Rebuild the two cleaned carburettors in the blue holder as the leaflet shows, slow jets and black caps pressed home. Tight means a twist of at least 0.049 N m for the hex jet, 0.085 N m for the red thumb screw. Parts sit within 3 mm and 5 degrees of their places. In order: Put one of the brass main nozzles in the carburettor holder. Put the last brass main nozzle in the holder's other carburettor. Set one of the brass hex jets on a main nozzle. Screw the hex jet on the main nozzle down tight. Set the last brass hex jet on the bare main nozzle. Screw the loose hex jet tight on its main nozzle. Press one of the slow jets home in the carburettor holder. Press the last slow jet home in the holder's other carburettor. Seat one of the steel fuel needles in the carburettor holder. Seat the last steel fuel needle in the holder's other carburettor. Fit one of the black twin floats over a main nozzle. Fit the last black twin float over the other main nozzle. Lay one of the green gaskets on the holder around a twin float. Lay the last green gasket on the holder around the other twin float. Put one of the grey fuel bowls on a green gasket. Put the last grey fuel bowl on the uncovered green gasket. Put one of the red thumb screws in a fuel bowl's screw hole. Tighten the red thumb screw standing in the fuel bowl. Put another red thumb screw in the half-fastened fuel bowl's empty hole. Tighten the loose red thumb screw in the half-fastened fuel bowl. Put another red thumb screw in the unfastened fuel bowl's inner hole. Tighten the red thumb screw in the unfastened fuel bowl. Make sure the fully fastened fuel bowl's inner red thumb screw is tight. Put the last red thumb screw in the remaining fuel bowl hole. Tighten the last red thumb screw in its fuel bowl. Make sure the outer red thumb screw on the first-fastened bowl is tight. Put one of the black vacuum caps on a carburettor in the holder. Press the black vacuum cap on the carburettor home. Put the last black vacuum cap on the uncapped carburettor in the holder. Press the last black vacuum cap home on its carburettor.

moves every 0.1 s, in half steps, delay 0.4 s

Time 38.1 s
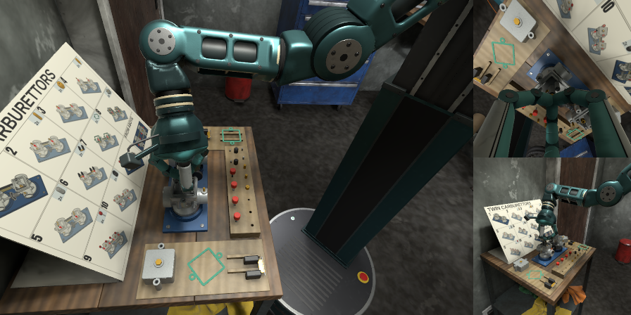C546 R481597331500600501490499599000t500494635i507504636m493504636e546540353

R500504500500588500500
R500492500500542500500
R498488499500476500500
R500490500500418500500
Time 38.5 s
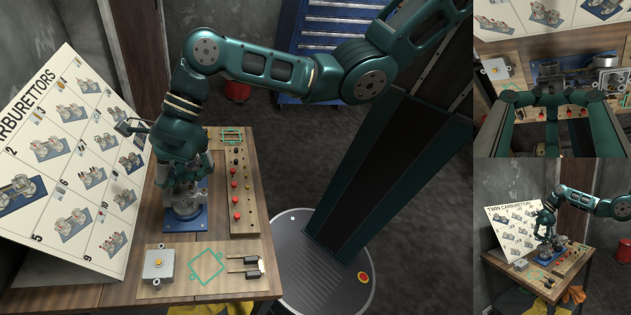C546 R481597331500600500571500571000t500494635i506504635m494504635e559547351

R500496500500384500500
R499498502500374500500t500512491
R497498501500372500500
R496500499498372499500
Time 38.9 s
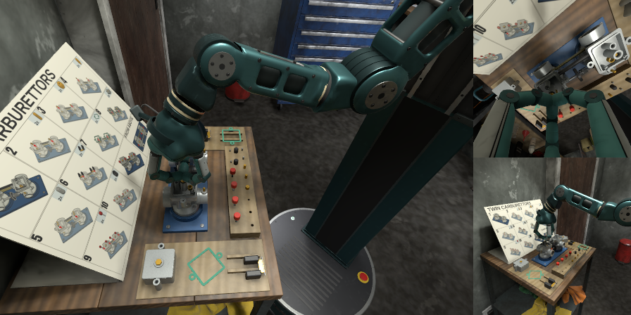C546 R480596330500600500579500561000t500494635i506504636m494504636e558547351

R496500499498372499500
R498500499498374499500i484491486
R501508498498408499500t500507495i489494491m511493491
R503520499t500503498i494497496m506496496
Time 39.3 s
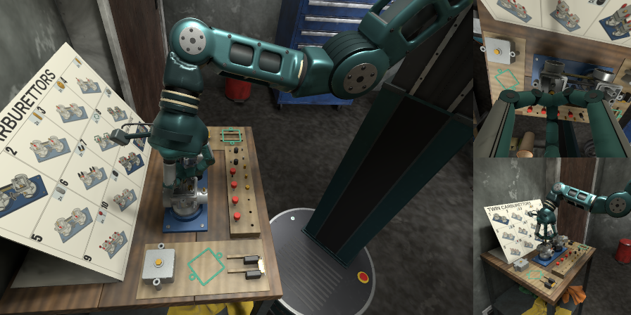C546 R481596331500600501504499600000t500494635i506504636m494504636e545539353

R502522501500526500500t500500499i499499499m502499499
R499516502502584501500m502499499
R499516502500618500500t500499500
R502516501500628500500m501499499
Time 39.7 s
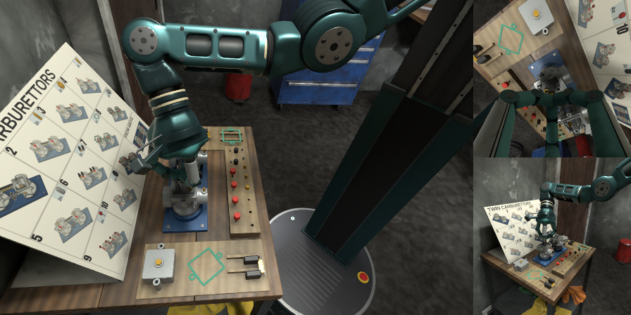C546 R480597330500600500436501577000t500494635i506504636m494504636e534529350

R503514499500630500500i499500500
R503514499498632499500
R503514499498630499500
R503512499500626500500t500498502i501501502m499501502
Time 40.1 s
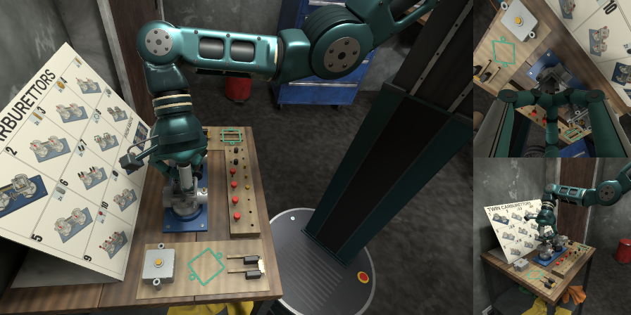C546 R480597331500600500487500599000t500493634i507504635m494504635e545539353

R501504496499594502500t500499502i500500502m500500502
R501492496499548502500
R501488496499484502500t500501502i499499502m501499502
R501490498500424500500t500502501i498499500m502499500
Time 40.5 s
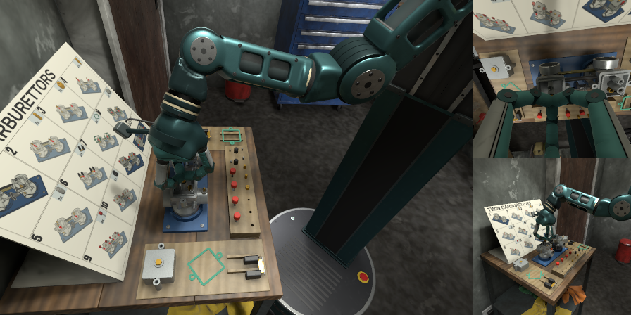C546 R480598331501600500569499573000t500492634i507504634m493504634e558547351

R499494502500388500500t500499500i500500499m500500499
R497496501497374501500t500504496i493496493m508496493
R497500501497372501500t500509492i486492488m514492488
R496500500497372501500t500510493
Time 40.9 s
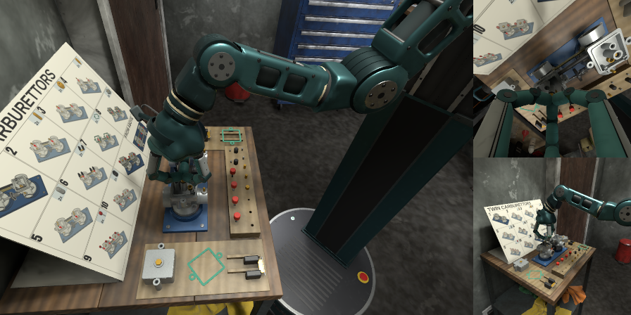C546 R481596330500600500580499560001t500492636i508504637m493504637e558547351

R496500499500374500500t500505497i492496494m508496494
R499498497500374500500t500501500i498499499m502499499
R501506498500404500500t500499500
R500520500498452499500i498499499
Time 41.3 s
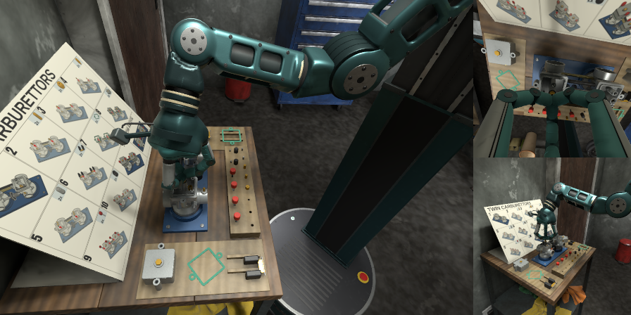C546 R481596331500600500506500600000t500493635i506504635m494503636e546540353

R502524501501518498500m502499498
R500516500502578501500t500501500i498499499
R500516500500616500500
R500514500498628499500
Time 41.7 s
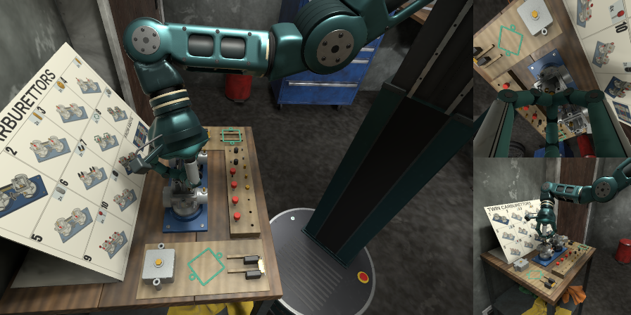C546 R480597330500600500436500577000t500492635i507504636m493504637e534529350

R502514501498630499500
R503514499500630500500
R503514499500630500500
R503514499500628500500
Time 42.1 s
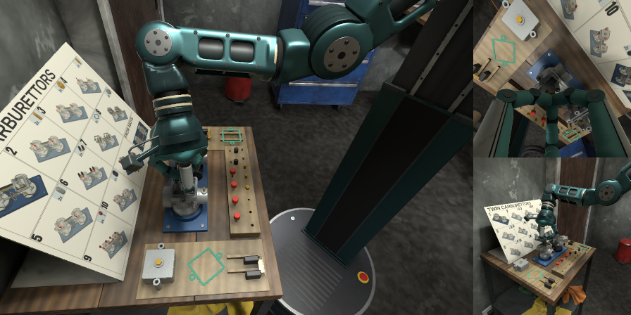C546 R480597331500600500485500599000t500492634i507504635m493504635e545539353

R501514496497600501500
R500514496499552502500
Rt500501501
R499514497500504500500
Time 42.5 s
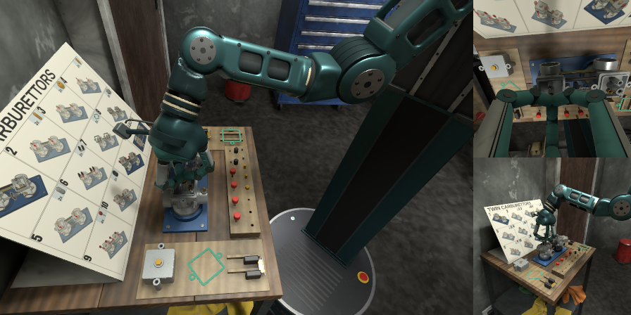C546 R481597331501600500567499574000t500492634i507504635m493504635e558547351

hold
hold
R499500497
R499488497500494500500
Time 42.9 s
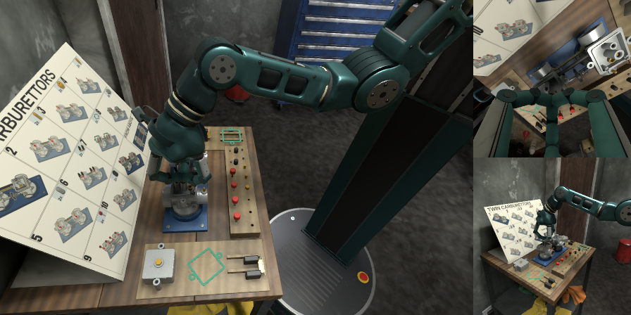C546 R481597331500600500588500548000t500492634i507504635m493504635e560548350

R499488497500454500500
R500492500500410500500
R502496501498382499500
R499496502497374501500m503498498
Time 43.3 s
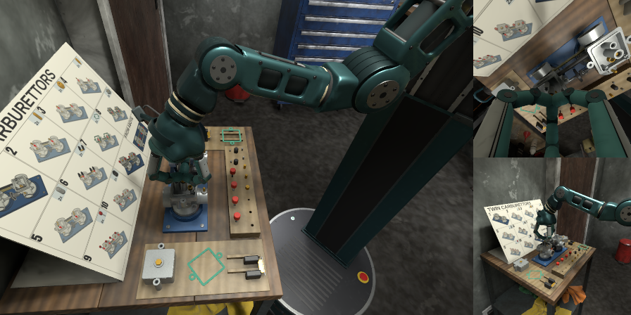C546 R481597331500600500588500548000t500492635i507504636m493504636e560548350

R497498501497372501500
R496500500500372500500
R496500499500374500500
R499502497500378500500
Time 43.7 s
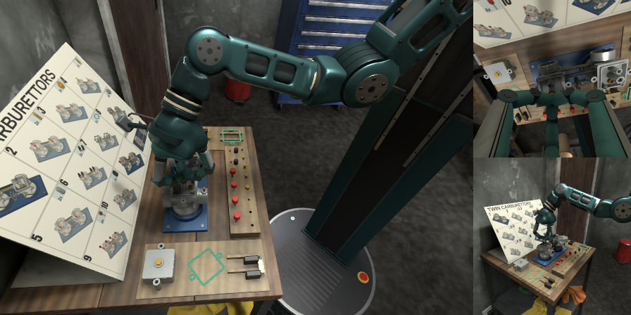C546 R481596330501600500543499590000t500492635i507504636m493504636e552544353

R501512498498418499500
R503522499498470499500
R502520501500538500500i497498498
R499516502502592501500t500501500
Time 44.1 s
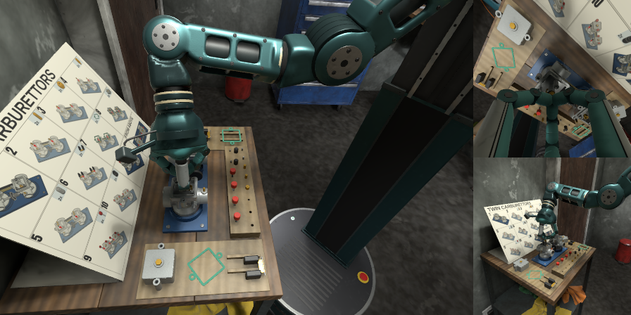C546 R480596331500600500457500590000t500492636i507504636m493504636e537532351

R500516500501622498500
R500516500501630498500
R502514501500632500500
R503514499500632500500
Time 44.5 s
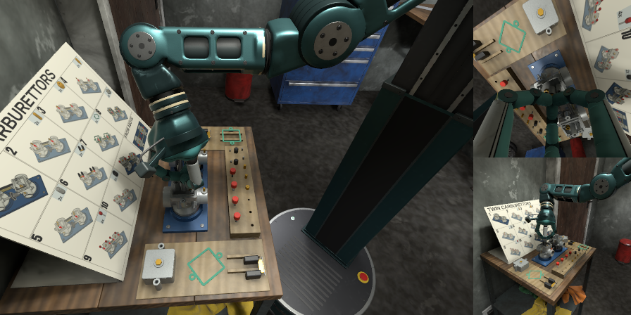C546 R480597330499600500450500587000t500492635i507504635m493504636e538533352

R503514499497628501500t500503500i495497498m505497498
R501514498497622501500t500507496i489494492m511493492
R501504498499586502500t500511493i484491487m517490487
R499490497t500511493i484490487
